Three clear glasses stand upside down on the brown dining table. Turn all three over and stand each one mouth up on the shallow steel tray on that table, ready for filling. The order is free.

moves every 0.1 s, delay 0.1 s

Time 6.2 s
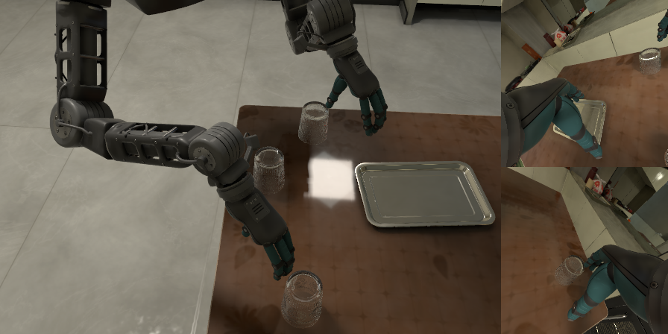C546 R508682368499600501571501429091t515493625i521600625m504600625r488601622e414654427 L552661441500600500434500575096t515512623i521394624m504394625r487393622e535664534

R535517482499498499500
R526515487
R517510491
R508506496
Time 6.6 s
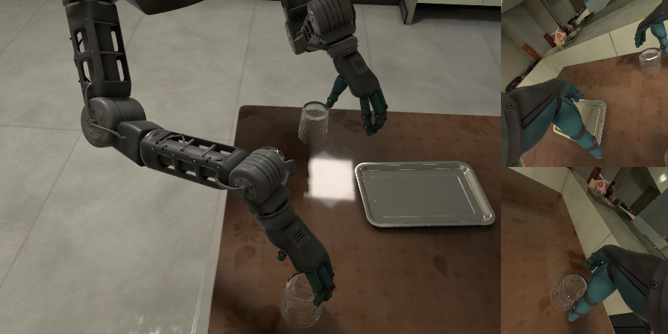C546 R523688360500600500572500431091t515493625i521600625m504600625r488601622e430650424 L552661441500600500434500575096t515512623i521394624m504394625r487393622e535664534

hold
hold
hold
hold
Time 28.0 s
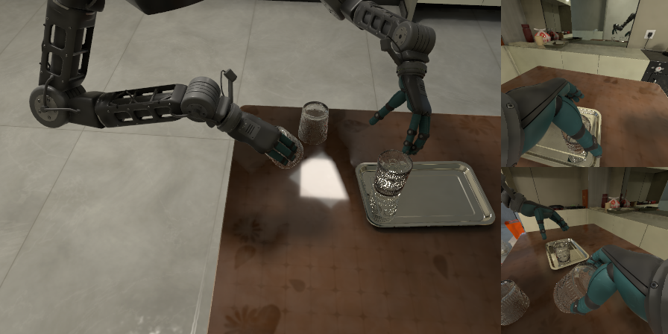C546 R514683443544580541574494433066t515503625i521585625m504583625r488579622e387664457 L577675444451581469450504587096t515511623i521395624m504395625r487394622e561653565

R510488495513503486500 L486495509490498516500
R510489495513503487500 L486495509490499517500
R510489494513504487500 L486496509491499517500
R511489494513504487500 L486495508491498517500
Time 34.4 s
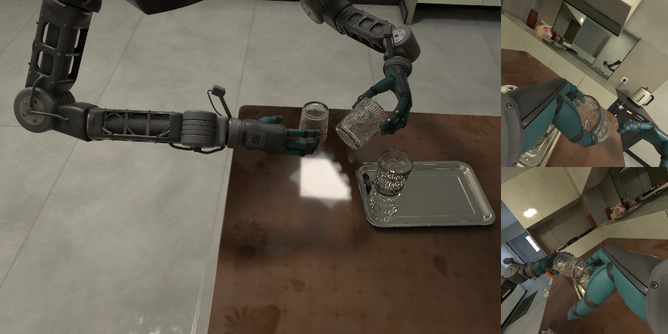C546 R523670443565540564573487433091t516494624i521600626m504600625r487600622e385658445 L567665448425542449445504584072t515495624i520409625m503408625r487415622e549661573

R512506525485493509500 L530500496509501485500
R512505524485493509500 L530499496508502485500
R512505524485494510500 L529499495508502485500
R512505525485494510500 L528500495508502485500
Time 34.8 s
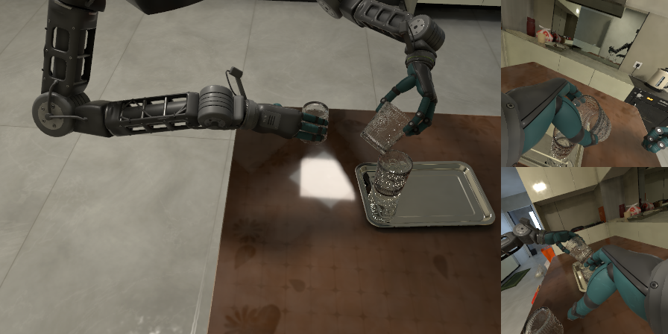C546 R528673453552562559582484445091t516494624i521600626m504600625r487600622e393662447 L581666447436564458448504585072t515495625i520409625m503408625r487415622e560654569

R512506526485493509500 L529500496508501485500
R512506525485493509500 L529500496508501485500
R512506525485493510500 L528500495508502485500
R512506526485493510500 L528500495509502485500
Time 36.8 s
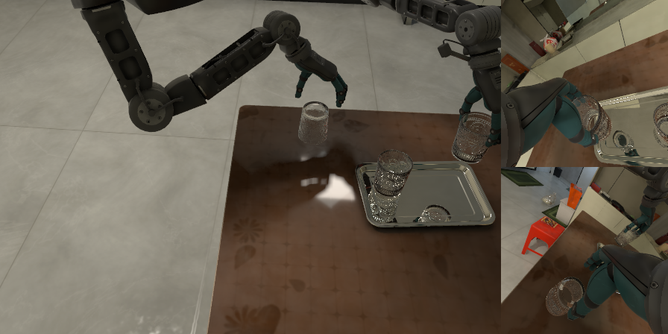C546 R541684491500600500599500486091t516494624i521600626m504600625r487600622e440665455 L625670443500600500458500591071t515495625i521409625m504408625r487415622e577633545

L500498499r500503500
hold
hold
Lr500501500
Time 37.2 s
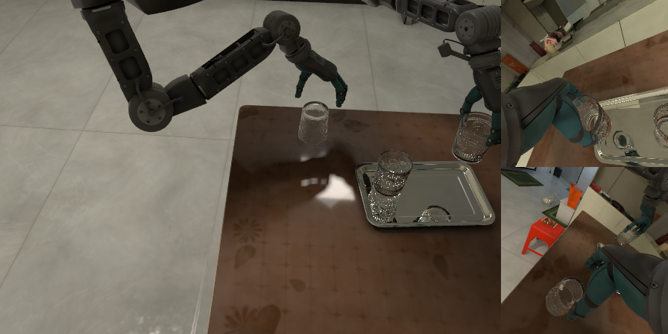C546 R541684491500600500599500486091t516494624i521600626m504600625r487600622e440665455 L625669442500600500458500591071t515495625i521409625m504408625r487415622e577633545

hold
L500501500
R500504500 L499511500
R501508500 L499523500
R501512500 L498533500
R501512500 L499537500
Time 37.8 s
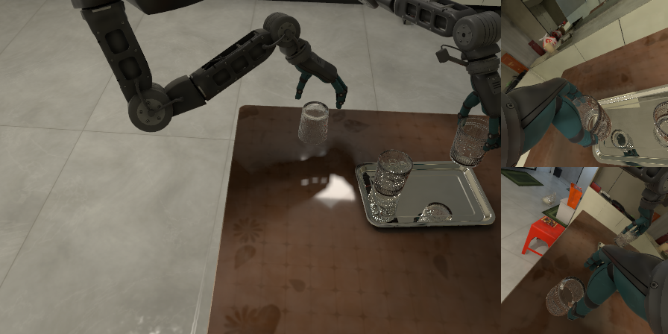C546 R541686491500600500599500486091t516494624i521600626m504600625r487600622e439665455 L625674442500600500458500591071t515495625i521409625m504408625r487415622e576635545

R501510500 L500531500
R501507500 L500521500
L500509499
hold
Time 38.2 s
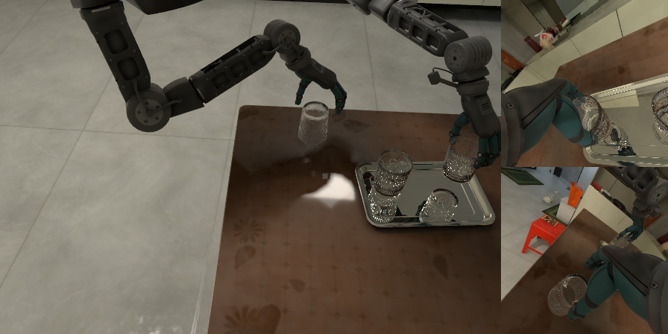C546 R541691491500600500599500486091t516494624i521600626m504600625r487600622e438666456 L624688443500600500458500591071t515495625i521409625m504408625r487415622e573639544

R500500499
hold
hold
R501502500 L501501500
R501505500 L501503500
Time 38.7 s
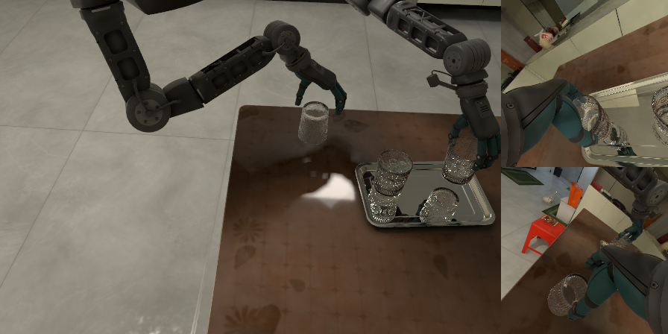C546 R541691491500600500599500486091t516494624i521600626m504600625r487600622e438666456 L624688442500600500458500591071t515495625i521409625m504408625r487415622e573639544

R500506500 L500504499
R499506500 L500504499
R500505499 L500504500
R500505499 L500504500
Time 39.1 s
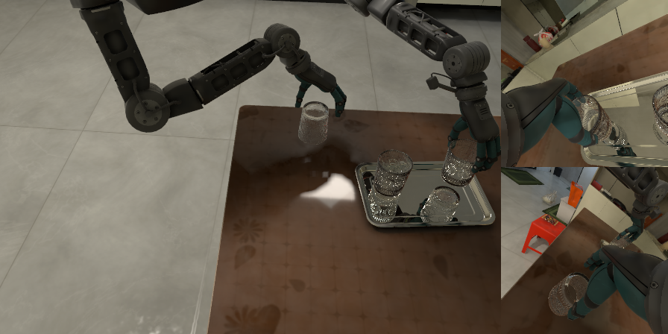C546 R541693491500600500599500486091t516494624i521600626m504600625r487600622e437666456 L624690442500600500458500591071t515495625i521409625m504408625r487415622e572639543

R500506500 L500505500
R500506500 L500505500t502471497
R500506500 L500504500
R500506500 L501503500
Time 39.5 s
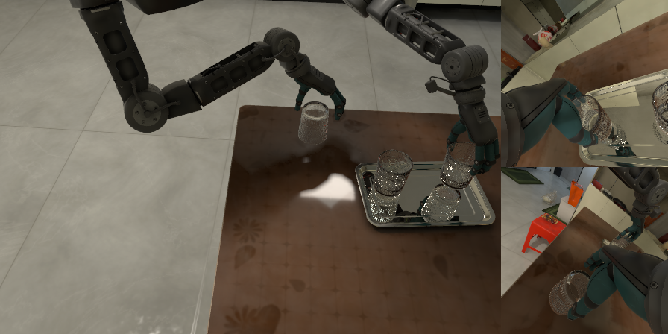C546 R541696491500600500599500486091t516494624i521600626m504600625r487600622e436666456 L624693442500600500458500591071t515495625i521409625m504408625r487415622e572640543

R501505500 L500504500
R501505500 L500505500
R500505500 L500505500
R500506500 L500504499
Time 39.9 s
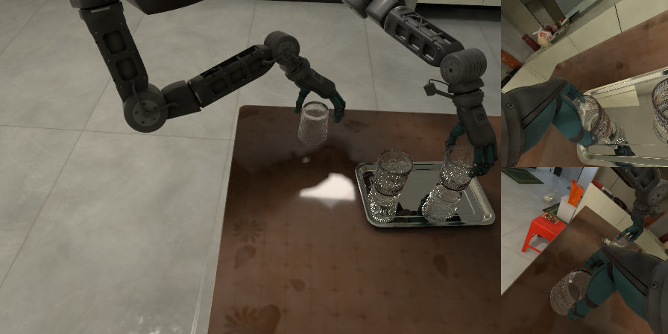C546 R541698491500600501599500486091t516494624i521600626m504600625r487600622e436667456 L624695442500600500458500591071t515495625i521409625m504408625r487415622e571640543

R500506500 L500503499
R500505500 L501503500
R500505500 L501504500
R501506500 L500504500
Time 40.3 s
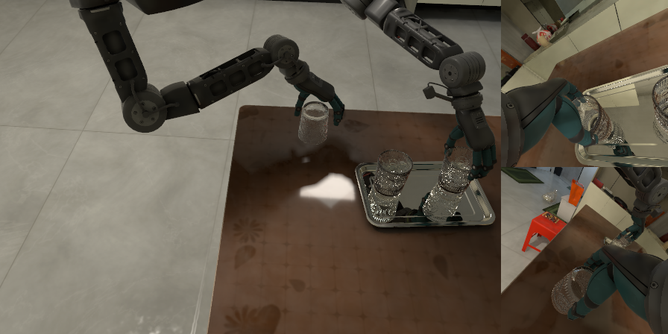C546 R541700491500600500599500486091t516494624i521600626m504600625r487600622e435667456 L624697442500600500458500591071t515495625i521409625m504408625r487415622e571640542

R501506500 L500504500
R500505500 L501504500
L500504500
L500506500
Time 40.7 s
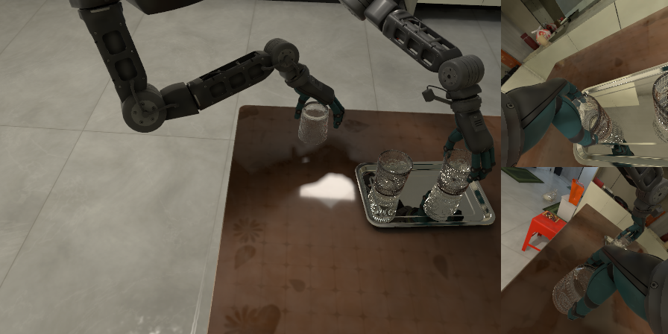C546 R541703491500600500599500486091t516494624i521600626m504600625r487600622e435667457 L624698442500600500458500591071t515495625i521409625m504409625r487415622e570641542

L500500500
L499500501
hold
hold
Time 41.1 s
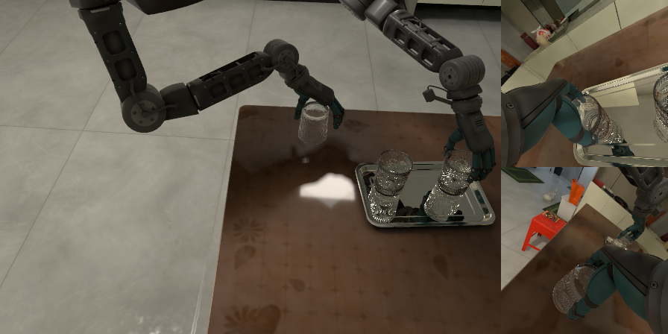C546 R541703491500600500599500486091t516494624i521600626m504600625r487600622e434667457 L624698442500600500458500591071t515495625i521409625m504409625r487415622e570641542

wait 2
Rt499506500i500496500m500495500r500496500 Lt501480499i499513500m501507500
Lt500494500i500504500m500502500r500501500
Ri500496500m500495500 Lt500501500i500499500m500499500r500499500
Rt500499500i500497500m500495500r500496500 Lt500503500i500497500m500497500r500496500
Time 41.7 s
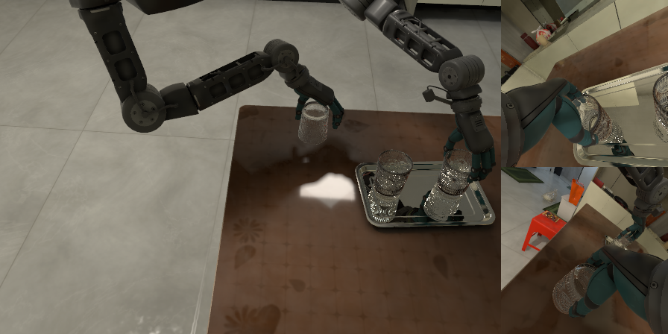C546 R541703491500600500599500486083t515498624i521596626m504596625r488597622e435667457 L624698442500600500458500591072t515495624i521408625m504408625r487415622e570641542

Rt500499500i500496500m500495500 Lt500506500i500495500m500495500r500493500
Rm500495500r500496500 Lt500515499i500489500m500485500r500483500
Ri500497500m500495500r500496500 Lm500489500
Ri500497500m500495500r500496500 Lt500508499r500490499
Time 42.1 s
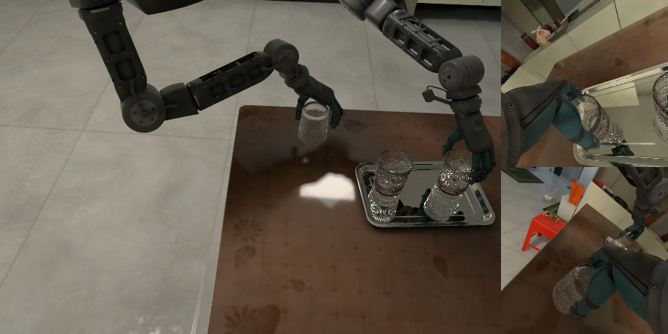C546 R541703491500600500599500486078t515498624i521592626m504590625r488593622e434667457 L624699442500600500458500591088t515504624i521401625m504401626r487406622e570641542

Ri500497500m500495500r500496500 Li500498500r500495499
Ri500497500m500495500r500496500
Ri500497500m500495500r500496500
Ri500496500m500495500r500496500
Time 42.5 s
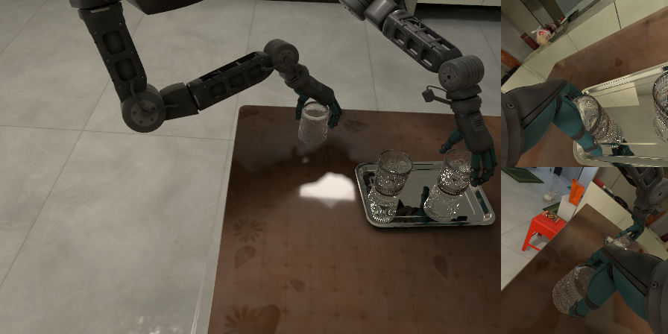C546 R541703491500600500599500486074t515498624i521589626m504584625r488588622e435667457 L624699442500600500458500591096t515512623i521395624m504394625r487395621e570641542

Rm500500499r500496500
Ri500496500m500501500r500495500
Ri500496500r500495500
Ri500496500r500495500
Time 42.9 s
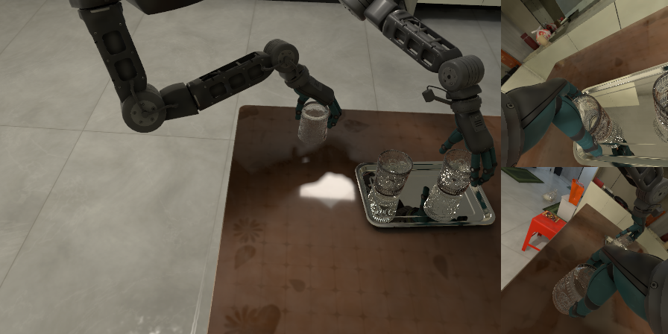C546 R541703491500600500599500486071t515497624i521584626m504584625r488582622e435667457 L624699442500600500458500591096t515512623i521395624m504394625r487394621e570641542

Rt500508501i500497500m500498500r500498500
Rt501520501i500492499m500495499
Rt501531499i500486498m500492498
Rt501531499i500484498m500491498
